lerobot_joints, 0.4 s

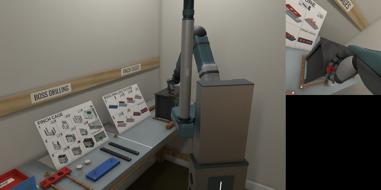R joints -10 28 117 -3 -2, 599 106 237, 4 -1 -100, 98 19 4, 18, tips 13 29 124, 22 61 126, 4 62 125. Torso joints 740. Base. Camera -1096 453 798, 95 -7 -31, -8 -100 -2
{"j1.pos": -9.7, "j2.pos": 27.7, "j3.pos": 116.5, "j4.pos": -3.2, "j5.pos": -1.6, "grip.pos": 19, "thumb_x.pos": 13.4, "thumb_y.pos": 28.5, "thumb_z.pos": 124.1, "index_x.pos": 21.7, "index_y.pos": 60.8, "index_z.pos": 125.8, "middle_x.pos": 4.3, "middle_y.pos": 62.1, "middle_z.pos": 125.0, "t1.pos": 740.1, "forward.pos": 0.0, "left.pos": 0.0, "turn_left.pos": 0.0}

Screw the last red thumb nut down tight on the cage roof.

{"j1.pos": -8.4, "j2.pos": 27.6, "j3.pos": 117.8, "j4.pos": -5.0, "j5.pos": 15.4, "grip.pos": 2, "thumb_x.pos": 19.5, "thumb_y.pos": 54.6, "thumb_z.pos": 115.2, "index_x.pos": 20.3, "index_y.pos": 43.9, "index_z.pos": 119.0, "middle_x.pos": 4.3, "middle_y.pos": 53.2, "middle_z.pos": 122.1, "t1.pos": 740.1, "forward.pos": 0.0, "left.pos": 0.0, "turn_left.pos": 0.0}
